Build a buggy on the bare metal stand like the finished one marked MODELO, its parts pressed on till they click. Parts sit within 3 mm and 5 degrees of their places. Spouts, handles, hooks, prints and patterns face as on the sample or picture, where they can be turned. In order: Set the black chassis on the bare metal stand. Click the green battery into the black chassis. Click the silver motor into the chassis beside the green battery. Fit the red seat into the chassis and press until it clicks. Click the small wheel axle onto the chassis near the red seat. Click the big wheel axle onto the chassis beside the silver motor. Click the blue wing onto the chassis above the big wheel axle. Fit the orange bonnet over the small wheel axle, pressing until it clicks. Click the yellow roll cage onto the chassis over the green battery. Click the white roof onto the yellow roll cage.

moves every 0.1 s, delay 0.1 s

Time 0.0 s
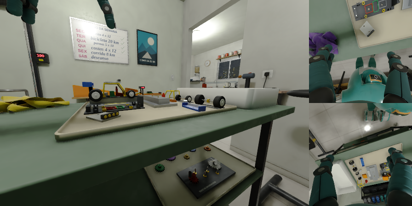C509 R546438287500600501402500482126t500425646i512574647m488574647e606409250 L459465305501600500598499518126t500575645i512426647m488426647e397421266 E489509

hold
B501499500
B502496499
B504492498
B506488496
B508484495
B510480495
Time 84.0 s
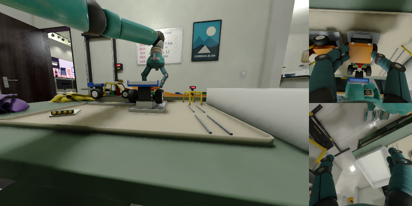C509 R575438236500600501417500557126t500425646i512574647m488574647e591409169 L500496375494596474598501481050t500533645i512467647m488467646e450446339 E534509

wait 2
L500502501499500499500
L501504502498499499500
L501505501498499499500
L500504500
L499504500
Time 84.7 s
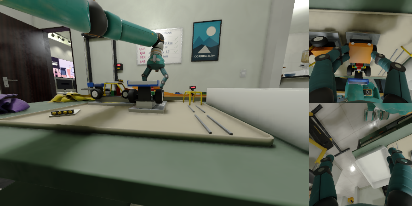C509 R575438236500600501417500557126t500425646i512574647m488574647e591409169 L500497375495596471598500482050t500533645i512467647m488467646e450448339 E534509

L500504500
hold
hold
hold
L500500500502500500500
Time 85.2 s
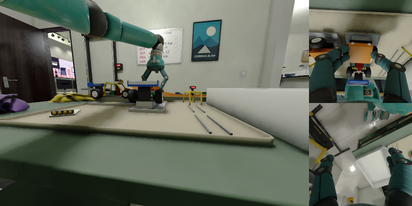C509 R575438236500600501418500557126t500425646i512574647m488574647e591409169 L500498375495596472598500482050t500533645i512467647m488467646e450448339 E534509

L500499499504500499500
L500498498505500499500
L499498499505500499500
L499498500
L500497500500500500500
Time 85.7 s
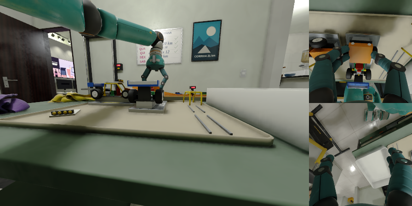C509 R575438236500600501417500557126t500425646i512574647m488574647e591409169 L500498375497598479598500482050t500533645i512467647m488467646e446446339 E534509

L501497501497500500500
L501497501495500501500
L500497501495500501500
L500498501496500501500
L500499500
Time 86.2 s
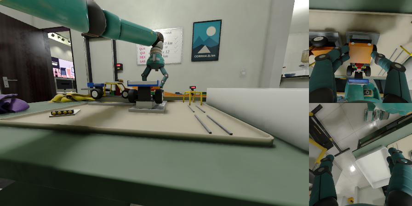C509 R575438236500600501417500557126t500425646i512574647m488574647e591409169 L500496375496596472598499482050t500533645i512467647m488467646e450447339 E534509

hold
hold
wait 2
L500501500
L500503500
L499504500e501498501
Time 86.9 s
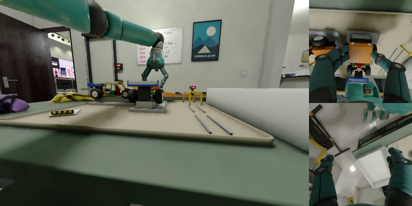C509 R575438236500600501417500557126t500425646i512574647m488574647e591409169 L500497375495596471598500482050t500533645i512467647m488467646e451447339 E534509

L499504500
L500503500
L500504500
hold
hold
